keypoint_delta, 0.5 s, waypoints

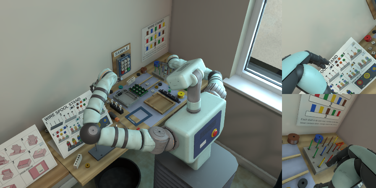R 178 1292 1681, -30 95 7, 24 1 97, 28, tips 13 11 105, 13 67 106, 5 37 62. L -216 1035 1141, 0 100 0, 72 0 -69, 81, tips 13 10 103, 18 -89 104, 3 -90 105. Base. Camera 1441, 0 67 74, 100 0 0

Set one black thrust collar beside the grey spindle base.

R473596524502500506500499497t500500500i500500500m500500500 L500500499 B500500500
